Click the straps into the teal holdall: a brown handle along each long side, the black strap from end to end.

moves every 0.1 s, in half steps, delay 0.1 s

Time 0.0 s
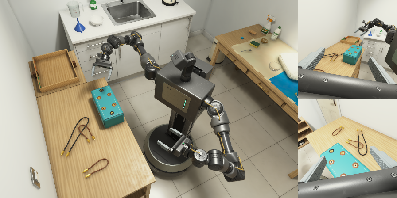C551 R419776518483550415401493515110e477763618 L525754392422507562562519576110e627792356

hold
R500496500 L500496500
R500486500e500486500 L500486500e500486500
R500474500e500472500 L500474500e500472500
R502462501e500462500 L500462500e500462500
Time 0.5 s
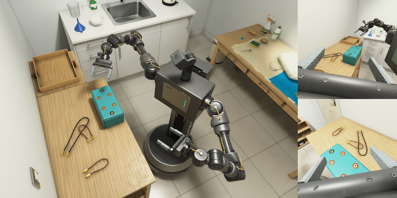C551 R418774518483550415401493515110e477762618 L525751392422507562562519576110e627791356

R502452501e500456500 L502452501e498456499
R500448500e498454499 L500448500e497452498
R500454500e498458499 L500454500e498456499
R500458500e500460500 L500458500e500458500
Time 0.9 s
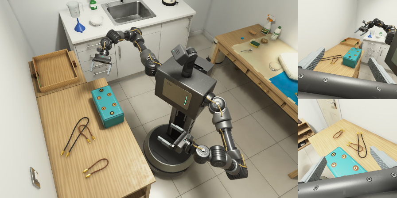C551 R419764518483550415401493515110e476753617 L525741392422507562562519576110e626782355

R500460500e500460500 L500462500e502460501
R500456500e500456500 L500458500e500458500
R501456498e500456500 L500456500e500458500
R501460498e500460500 L500458500e500460500
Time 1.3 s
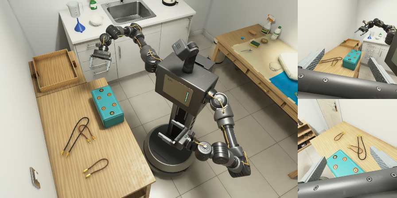C551 R419753518483550415401493515110e476741617 L525731392422507562562519576110e626770355

R500462500e500462500 L500462500e500462500
R500464500e500462500 L500464500e502462501
R500458500e500458500 L500458500e502458501
R500456500e500456500 L503456500e500456500
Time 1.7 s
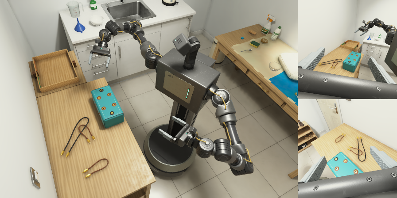C551 R419745518483550415401493515110e476733617 L525722392422507562562519576110e626761355

R500462500e502458501 L503462500e502462501
R500474500e503464502 L500474500e505468504
R500486500 L498486499
hold
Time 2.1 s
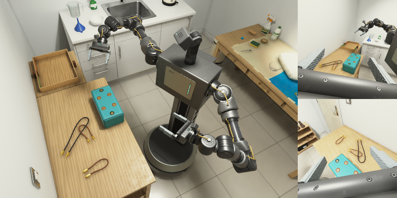C551 R419739518483550415401493515110e477726617 L525716392422507562562519576110e627755356

L500500500
R500498500
hold
hold
B500500504
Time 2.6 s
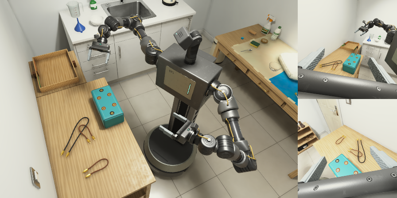C551 R419739518483550415401493515110e477725618 L525716392422507562562519576110e627755356

B500500513
B500500526
R501498496 B500500538
B500500548
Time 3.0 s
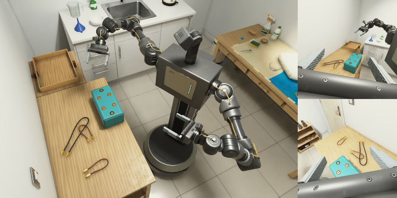C551 R418739510488550414401493510110e472725614 L531716390419507558558519579110e632755358

L504500498 B500500557
R501500498 B500500564
L503500500 B500500570
B500500574
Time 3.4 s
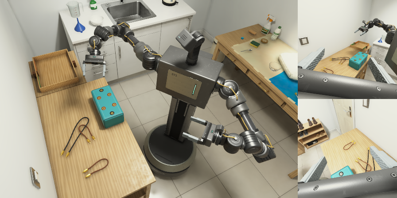C551 R419739481504550413401493492110e454725595 L552716384410507542543519588110e656755370

R501498498 B500500575
B500500575
B500500573
B500500569
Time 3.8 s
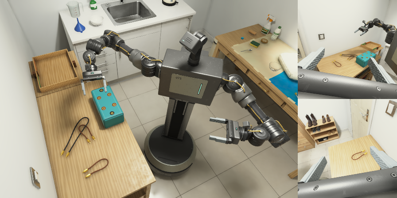C551 R428739446523550416405493469110e436725565 L580716382402507520521519596110e684755393

B500500564
B500500556
R499500502 B500500547
R499500502 B500500536
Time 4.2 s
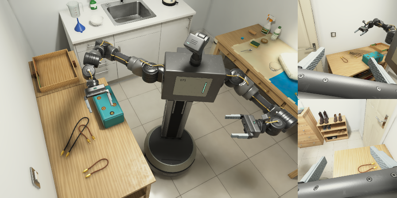C551 R440739420539550422413493452110e426725537 L602716386400507502503519598110e703755417

R498500503 L497498500 B500500526
R498500503 B500500514
R498500503 L496500499 B504500503
L497500500 B515500499
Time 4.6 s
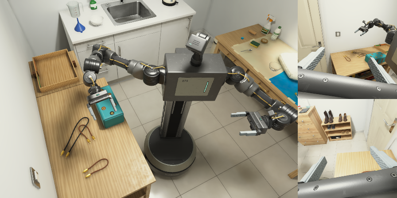C551 R446738412544550425416493446110e423725524 L609716388400507495496519598110e709755428

B529500499
B542500499
B552500499
B557500500
